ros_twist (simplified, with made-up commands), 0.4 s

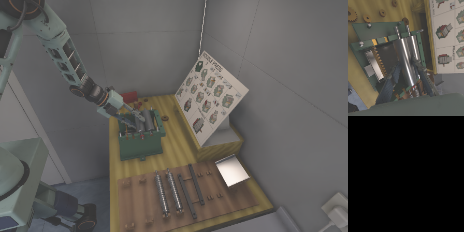R 442 266 140, 67 0 -75, 75 0 67, 39. Base. Camera 406 -412 700, 24 75 -62, 96 -27 4

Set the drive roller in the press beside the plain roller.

twist: {linear: {x: 0.001, y: 0.000, z: -0.003}, angular: {x: 0.01, y: 0.01, z: 0.00}}
gripper: {position: 0.049}
cmd_vel: {linear: {x: 0.000, y: 0.000}, angular: {z: 0.000}}
